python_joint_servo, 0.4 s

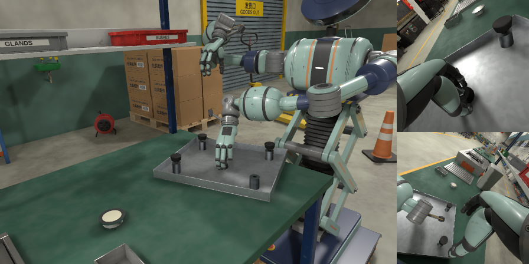R joints 92 78 -51 133 88 -91 52, 410 -296 322, 5 7 -100, 100 7 6, 81, tips 15 -2 124, 24 92 125, 6 96 125, -10 40 66. L joints 79 -12 -95 70 46 -98 112, 543 -139 20, -1 1 -100, -87 -50 0, 38, tips 15 -20 124, 23 -73 125, 7 -73 125, -10 -40 66. Torso joints 258. Camera 1222 445 459, -65 -68 -33, -71 70 -4
right.servo_j([1.602, 1.360, -0.889, 2.321, 1.542, -1.591, 0.899])
right.gripper.move(0.081)
right.move_thumb(0.015, -0.002, 0.124)
right.move_index(0.024, 0.092, 0.125)
right.move_middle(0.006, 0.096, 0.125)
right.move_ring(-0.010, 0.040, 0.066)
left.servo_j([1.379, -0.209, -1.665, 1.216, 0.808, -1.713, 1.955])
left.gripper.move(0.038)
left.move_thumb(0.015, -0.020, 0.124)
left.move_index(0.023, -0.073, 0.125)
left.move_middle(0.007, -0.073, 0.125)
left.move_ring(-0.010, -0.040, 0.066)
torso.move(0.258)

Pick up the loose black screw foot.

right.servo_j([1.531, 1.419, -0.863, 2.336, 1.581, -1.335, 0.845])
right.gripper.move(0.059)
right.move_thumb(0.015, 0.009, 0.124)
right.move_index(0.024, 0.082, 0.125)
right.move_middle(0.006, 0.084, 0.125)
left.servo_j([1.378, -0.209, -1.666, 1.217, 0.808, -1.713, 1.956])
left.gripper.move(0.029)
left.move_thumb(0.015, -0.021, 0.124)
left.move_index(0.024, -0.065, 0.125)
left.move_middle(0.007, -0.065, 0.125)
left.move_ring(-0.010, -0.040, 0.067)
